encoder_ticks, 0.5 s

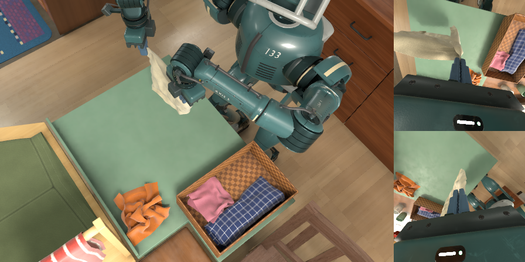R joints 130 42 -101 95 -54 101 101, 412 -178 291, -4 10 -99, -71 -70 -4, 2. L joints 124 18 -93 85 127 -96 -112, 411 19 289, -5 -10 -99, 2 100 -10, 2. Torso joints 247. Base. Camera 734 437 1212, -28 -31 -91, -79 61 4
3529,2528,903,3134,1439,3193,3194,2,3463,2254,989,3013,3488,954,772,2,247,0,0,2048

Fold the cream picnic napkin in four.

3543,2569,903,3202,1463,3209,3227,5,3445,2258,1028,3069,3499,941,624,0,247,0,0,2048
